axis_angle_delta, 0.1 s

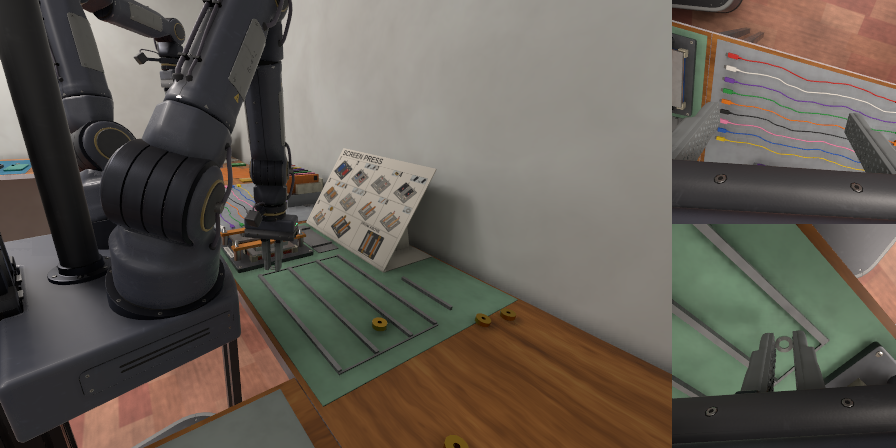R 308 -51 51, 0 0 -100, -63 78 0, 15. L 321 482 365, 0 0 -100, 0 100 0, 110. Base. Camera -60 -624 408, 66 66 -35, 72 -69 4

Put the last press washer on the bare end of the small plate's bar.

right position: -0.6 5.9 1.8; rotation: 0.26 0.10 -0.96 0.7; gripper: 1.3
left position: 0.0 0.0 0.0; rotation: 0.01 -1.00 -0.07 0.1
